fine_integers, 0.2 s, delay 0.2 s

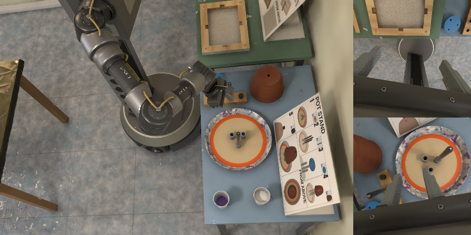R 533 -289 232, 49 -2 -87, -1 -100 1, 39. L 361 140 414, 0 0 -100, 0 -100 0, 110. Camera 660 -912 1549, -23 37 -90, 97 21 -16
53279,-28914,23192,30251,-126,7861,3869,36106,13954,41444,-31409,-15,-7,11000

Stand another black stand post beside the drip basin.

48585,-20578,21684,30613,2364,7892,4469,36130,13940,41420,-31412,-14,-6,11000
